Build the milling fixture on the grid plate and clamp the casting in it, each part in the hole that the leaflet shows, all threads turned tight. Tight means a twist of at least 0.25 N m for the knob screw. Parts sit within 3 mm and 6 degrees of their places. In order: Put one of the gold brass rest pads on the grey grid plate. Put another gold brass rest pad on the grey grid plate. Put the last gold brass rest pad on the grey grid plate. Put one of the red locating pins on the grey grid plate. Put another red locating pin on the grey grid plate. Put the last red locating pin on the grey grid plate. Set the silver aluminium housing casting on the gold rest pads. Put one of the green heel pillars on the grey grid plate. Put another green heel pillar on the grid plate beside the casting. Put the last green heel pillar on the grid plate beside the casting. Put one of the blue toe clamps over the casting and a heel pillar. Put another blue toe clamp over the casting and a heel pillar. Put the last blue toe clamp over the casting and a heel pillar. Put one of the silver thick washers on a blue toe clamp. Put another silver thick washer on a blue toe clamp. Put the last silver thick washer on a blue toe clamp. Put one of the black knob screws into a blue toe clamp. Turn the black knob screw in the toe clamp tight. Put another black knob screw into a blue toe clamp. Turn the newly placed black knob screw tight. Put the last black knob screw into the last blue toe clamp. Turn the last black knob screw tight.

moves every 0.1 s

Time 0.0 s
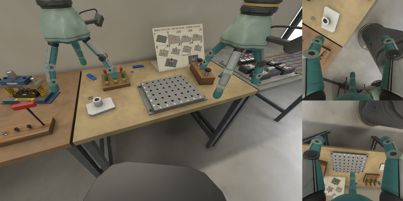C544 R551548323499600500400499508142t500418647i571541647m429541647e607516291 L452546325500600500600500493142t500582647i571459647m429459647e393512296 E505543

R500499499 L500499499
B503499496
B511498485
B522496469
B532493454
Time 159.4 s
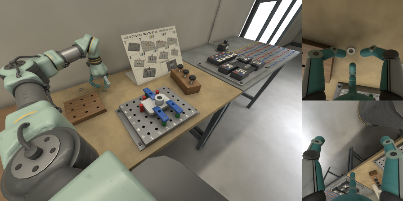C544 R597548275500600500424500565142t500418647i571541647m429541647e624516216 L427612396500600500514500599037t500528632i522487632m477487632e398555332 E541543

Lt500499500i501500500m500500501
Lt500499500
Lm499500501
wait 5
L500498498
hold
hold
hold
L500505496
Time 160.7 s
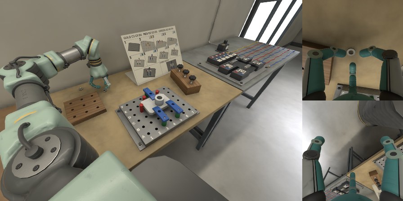C544 R597548275500600500424500565142t500418647i571541647m429541647e624516216 L427613396500600500514500599036t500527632i523487632m477487633e397556332 E541543

L500511494
L499515494
L500513496
L500511498
L500508498
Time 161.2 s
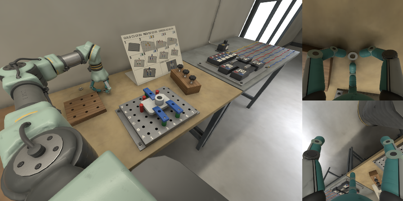C544 R597548275500600500424500565142t500418647i571541647m429541647e624516216 L427619395500600500514500599036t500527632i523487632m477487633e397556331 E541543

L500504499
hold
Lt500499501
Lt500496501i497501501m503501501
Lt500495501i496502501m504502501
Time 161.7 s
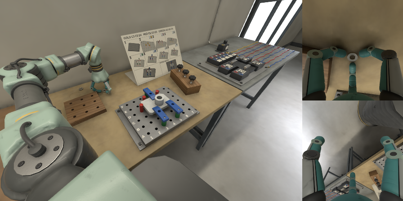C544 R597548275500600500424499565142t500418647i571541647m429541647e624516216 L427620395500600500514500599034t500525633i522487632m478487632e396556331 E541543

hold
Lt500496500i496502500m504503500
Li496502500m504503500
Lt500497500i496502500m504502500
Lt500497500i496502500m504502500
Lt500497500i501500500m500500501
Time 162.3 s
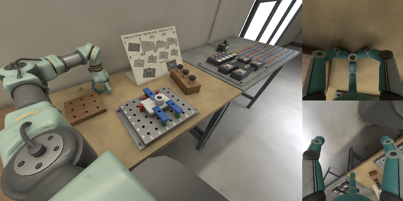C544 R597548275500600500424499565142t500418647i571541647m429541647e624516216 L427620395500600500514500599022t500519632i517490632m484491632e396556331 E541543

Lt500497498i495503497m506503497
Lt500493495i488507492m512507492
Lt500489492i483510487m517510487
Li484509488m516509488
Lt500489494i484509489
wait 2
L500495498
L500488498
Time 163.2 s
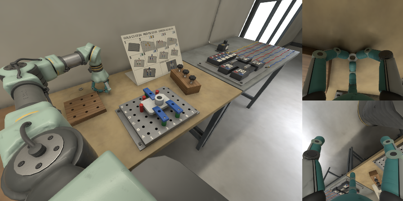C544 R597548275500600500424500565142t500418647i571541647m429541647e624516216 L427620395500600500514500599020t500518632i516491631m485491631e396556331 E541543

L502474497
L507462495
L516453490500499500500
L527451486
L537455481500498500500
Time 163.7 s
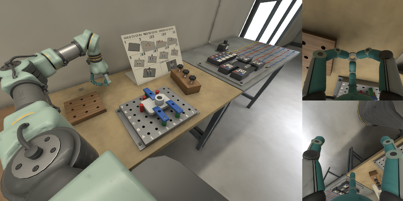C544 R597548275500600500424500565142t500418647i571541647m429541647e624516216 L432604392500600500513500599020t500519632i516491632m485491631e397555331 E541543

L545462477
L549471474499498501500
L552477473
L554483472499498500500e522491516
L555486472e523489517
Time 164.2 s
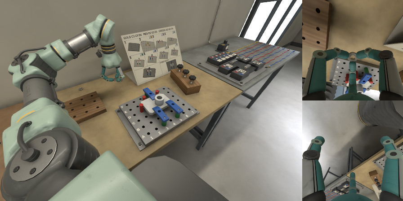C544 R597548275500600500424500565142t500418647i571541647m429541647e624516216 L455591381499600500511500599020t500519632i516491632m485491631e404552337 E541543

L555489471500498499500e525492518
L555492471e530494520
L556494471500498500500e534495521
L556495471
L556495471500498500500
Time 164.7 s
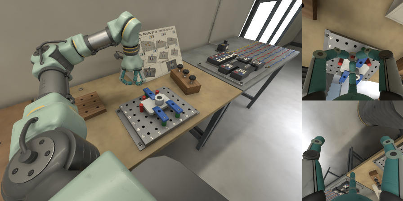C544 R597548275500600500424500565142t500418647i571541647m429541647e624516216 L478588370499600500508500600020t500519632i516491632m485491631e418548347 E541543

L556496471
L556497471499498499500t500489492m515509489
L555499471
L555502471500498499500
L554507471
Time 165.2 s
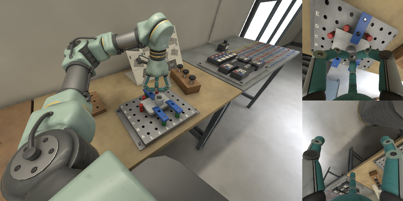C544 R597548275500600500424500565142t500418647i571541647m429541647e624515216 L504587357500600500505500600020t500519632i516491632m485492631e440547355 E541543

L548515474500499500500
L540522479500499500500
L524523487
L511519494
L502510498
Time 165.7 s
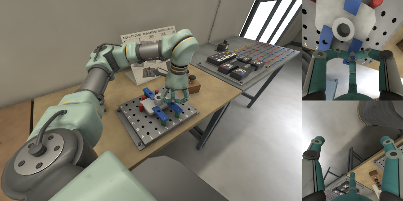C544 R597548275499600500424499565142t500418647i571541647m429541647e623515216 L523596348499600500503500600020t500519632i516491632m485492631e456553358 E541543

L499504499
L499500499
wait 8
L499499499
hold
hold
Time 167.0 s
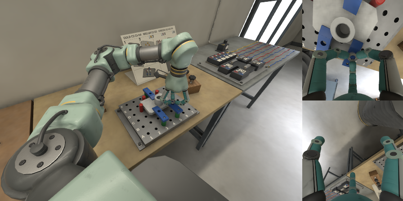C544 R597548275499600500424499565142t500418647i571541647m429541647e624515216 L523598348500600500504500600020t500519632i516491632m485492631e455554358 E541543

hold
hold
L500499499
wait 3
L500500498
L500501498
L500503499
L500504499t500491495i486507491m513507492
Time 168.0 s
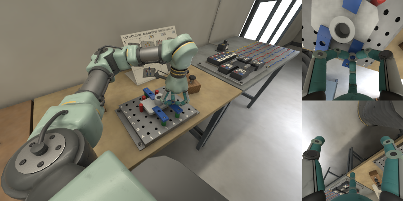C544 R597548275499600500424499565142t500418647i571541647m429541647e624515216 L523599348500600500504500600020t500519632i516491632m485492631e456555358 E541543

L499503499t500497498i494503497m505503497
Lt500501500i501500500m499500500
Lt500502500i502499500m498499500
L500498499t500504500i503498500m497498500
Li503498500m496497500
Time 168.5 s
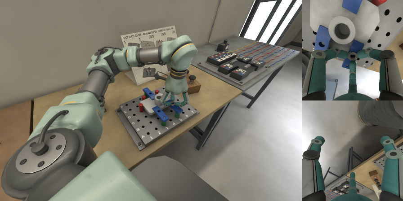C544 R597548275499600500424499565142t500418647i571541647m429541647e624515216 L523599348500600500504500600023t500521632i517490632m483491632e455555358 E541543

Li503498500
Li502499501m498498501
Lt500501501
L499493499
L498486499t500503500i503499500m497499500
L489476503500498500500m497499500
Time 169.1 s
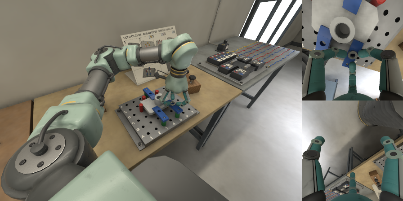C544 R597548275499600500424499565142t500418647i571541647m429541647e624515216 L523597348500600500504500600031t500524633i520488633m480488633e456554358 E541543

L477470508500496500500t500502500i502499500
L461474515500491500500
L449484519500486500500
L443495521500482500500
L442502522500481500500
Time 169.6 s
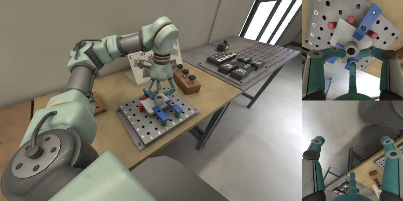C544 R597548275499600500424499565142t500418647i571541647m429541647e624515216 L508589354500600500490500600035t500526633i522487632m478487633e438549355 E541543

L443506522500480500500
L443508522500480500500
L443508522500480500500
L443509522500480501500
L443509521500480501500
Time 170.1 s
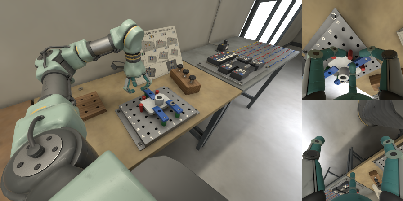C544 R597548275499600500424499565142t500418647i571541647m429541647e624515216 L479593366500600499456501590035t500526633i522487632m478487633e414552345 E541543

L444509521500480501500
L444509521501480500500
L444509521501480500500
L443509521501480500500
L443509521500480501500
